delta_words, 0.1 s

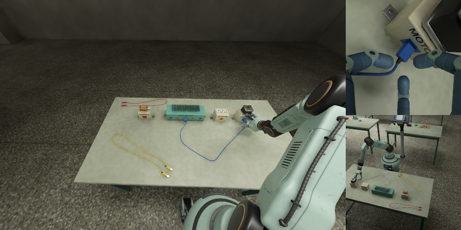R 535 678 475, 7 75 66, 94 -28 21, 31, tips 0 -24 133, 20 12 133, -20 12 133. Base. Camera 736, 0 78 62, 100 0 0

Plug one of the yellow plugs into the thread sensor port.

R left 1 up 22 near 12 tipaway 0 open 1t500500500i501500500m500500500 B500500500
